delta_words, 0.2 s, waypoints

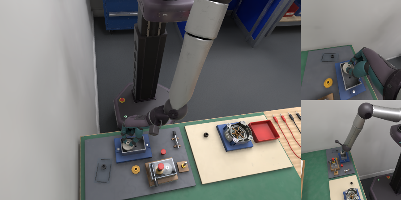R -20 713 275, -19 89 -41, -90 0 43, 2, tips 15 34 124, 16 59 126, 7 44 67, -10 41 60, -21 40 54. Camera 803, 7 83 55, 100 -9 0

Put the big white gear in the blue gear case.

R right 1 down 6 tipaway 0 close 1t501505498i501495498m500500499r500500500l500500499
